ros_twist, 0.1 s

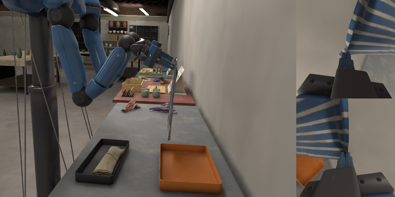R 571 -210 1235, 91 0 -41, 41 1 91, 3. L 570 -12 1255, 91 0 -41, -41 0 -91, 2. Base. Camera 525 -1351 1342, -5 97 -22, 100 6 4

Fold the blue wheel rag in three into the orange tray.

right_twist: {linear: {x: 0.000, y: 0.000, z: 0.000}, angular: {x: 0.00, y: 0.00, z: 0.00}}
right_gripper: {position: 0.006}
left_twist: {linear: {x: 0.000, y: 0.000, z: 0.000}, angular: {x: 0.00, y: 0.00, z: 0.00}}
left_gripper: {position: 0.000}
cmd_vel: {linear: {x: 0.000, y: -0.241}, angular: {z: 0.01}}
